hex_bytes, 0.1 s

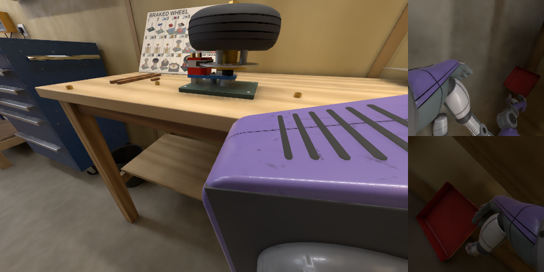R 217 758 415, 32 77 56, 22 -63 75, 44, tips 15 17 124, 24 76 125, 7 76 125, -10 40 66. L -134 662 99, 89 0 46, 16 -94 -30, 96, tips 15 26 115, 22 -118 116, 4 -119 117, -12 -120 113. Base. Head -69 31. Camera 909, 0 52 85, 100 0 0

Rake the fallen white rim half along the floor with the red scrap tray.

80E7F97FC80579574C8A5800800800800800800800800800800800800800800800800800800000800800800800800800800800800800800800800800800800800
